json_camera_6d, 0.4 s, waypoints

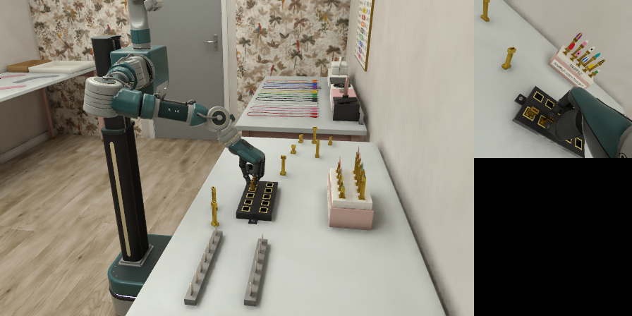R 48 69 1197, 2 93 36, 98 6 -21, 0, tips 15 35 124, 16 56 126, 6 44 70, -10 41 62, -21 39 57. Base. Camera 579, -2 -92 -39
{"arm": {"position": [0.048, 0.069, 1.197], "rotation": [0.218, -0.357, 0.908, 0.976, 0.061, -0.210], "gripper": 0.000, "thumb": [0.015, 0.035, 0.124], "index": [0.016, 0.056, 0.126], "middle": [0.006, 0.044, 0.070], "ring": [-0.010, 0.041, 0.062], "little": [-0.021, 0.039, 0.057]}, "base": [0.000, 0.000, 0.000]}

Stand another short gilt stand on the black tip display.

{"arm": {"position": [0.049, 0.074, 1.199], "rotation": [0.218, -0.357, 0.908, 0.976, 0.061, -0.211], "gripper": 0.000, "thumb": [0.015, 0.038, 0.124], "index": [0.017, 0.054, 0.125], "middle": [0.006, 0.043, 0.071], "ring": [-0.010, 0.041, 0.062], "little": [-0.021, 0.039, 0.057]}, "base": [0.000, 0.000, 0.000]}
